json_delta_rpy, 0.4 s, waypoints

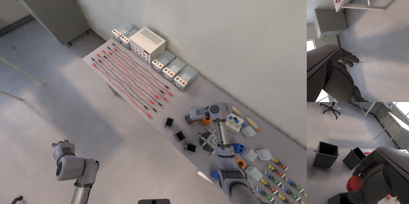R 386 -263 133, 1 -1 -100, 4 100 -1, 28, tips 15 23 124, 22 67 126, 5 66 126, -12 43 56, -28 39 51. L 189 449 262, -34 69 -64, -94 -21 27, 96, tips 15 12 123, 26 -105 124, 5 -106 125, -16 -106 122, -40 -102 103. Base. Camera 216 -2 916, 36 -1 -93, -3 -100 0

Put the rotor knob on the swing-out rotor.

{"right": {"position": {"x": -99.4, "y": -100.2, "z": 39.2}, "rotation": {"roll": 0.3, "pitch": 0.5, "yaw": 23.1}, "grip": 0.14, "thumb": {"thumb_x": 1.9, "thumb_y": 20.9, "thumb_z": -5.9}, "index": {"index_x": -1.0, "index_y": -11.5, "index_z": -3.1}, "middle": {"middle_x": 0.0, "middle_y": -11.4, "middle_z": -4.3}, "ring": {"ring_x": 0.2, "ring_y": 0.2, "ring_z": 0.0}, "little": {"little_x": 0.3, "little_y": -0.3, "little_z": 0.6}}, "left": {"position": {"x": 0.2, "y": -0.2, "z": 0.3}, "rotation": {"roll": 0.1, "pitch": 0.0, "yaw": 0.0}}, "base": {"forward": -0.2, "left": -0.1, "turn_left": 0.0}}
